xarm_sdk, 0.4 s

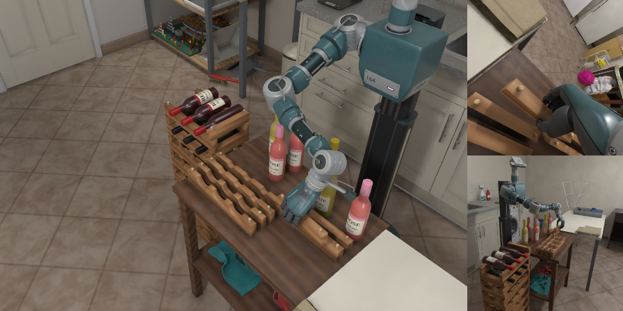R 543 105 117, -24 -19 -95, 97 -5 -24, 23, tips 16 30 125, 24 68 125, 4 67 124, -13 73 122, -28 75 109. Base. Camera 1253 636 1146, -48 -57 -67, -76 65 -1
arm.set_servo_cartesian([543.4, 105.1, 117.2, -166.0, 11.2, 90.0])
arm.set_gripper_position(205)
arm.move_thumb(16.3, 29.7, 124.7)
arm.move_index(23.6, 68.4, 124.8)
arm.move_middle(3.9, 67.4, 124.4)
arm.move_ring(-12.6, 72.8, 121.7)
arm.move_little(-27.6, 75.3, 109.3)
base.move(0.0, 0.0, 0.0)

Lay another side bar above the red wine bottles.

arm.set_servo_cartesian([520.6, 8.4, 144.9, -166.4, 11.4, 80.9])
arm.set_gripper_position(74)
arm.move_thumb(17.5, 49.6, 118.7)
arm.move_index(22.0, 58.9, 122.6)
arm.move_middle(4.5, 58.3, 121.3)
arm.move_little(-27.3, 76.1, 109.3)
